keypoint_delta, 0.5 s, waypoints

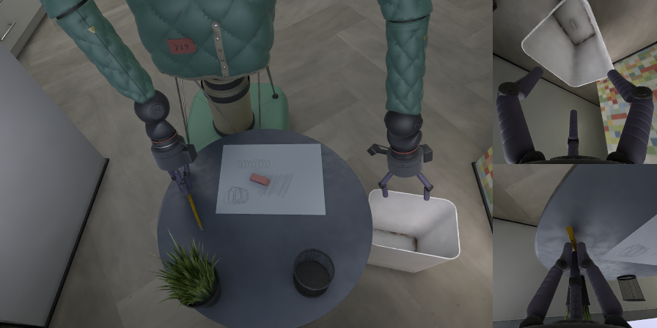R -241 755 399, 10 92 -37, 72 19 67, 10. L 358 854 414, 24 93 -27, 35 18 92, 102. Camera 1259, -9 85 52, 99 10 0

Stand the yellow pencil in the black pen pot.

R509422490514501505493500498 L500500500
